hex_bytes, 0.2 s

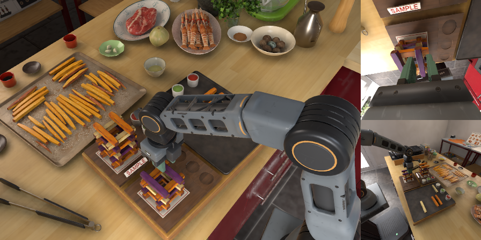R -47 758 480, 0 100 0, 67 0 74, 26. Camera 930, 0 78 63, 100 1 0

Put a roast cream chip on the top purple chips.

8A68EE777802801645B80
